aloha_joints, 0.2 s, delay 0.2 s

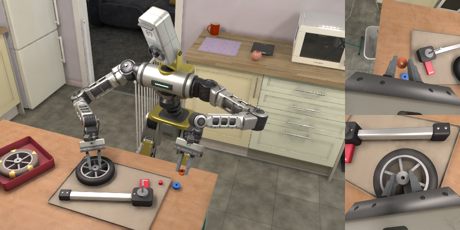R joints 54 41 -56 101 -121 66 9, 540 -119 44, 46 40 -79, 65 -76 0, 33. L joints 86 68 -75 117 -113 75 48, 504 289 168, 59 -2 -80, -3 -100 0, 28. Torso joints 401. Base. Camera 1440 645 1118, -76 -33 -56, -42 91 4
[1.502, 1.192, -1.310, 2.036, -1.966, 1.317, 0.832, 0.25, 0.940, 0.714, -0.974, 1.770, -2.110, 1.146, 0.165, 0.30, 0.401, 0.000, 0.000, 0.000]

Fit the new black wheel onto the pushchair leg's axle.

[1.502, 1.194, -1.310, 2.037, -1.966, 1.317, 0.832, 0.16, 0.963, 0.715, -0.966, 1.782, -2.095, 1.174, 0.174, 0.00, 0.401, 0.000, 0.000, 0.000]
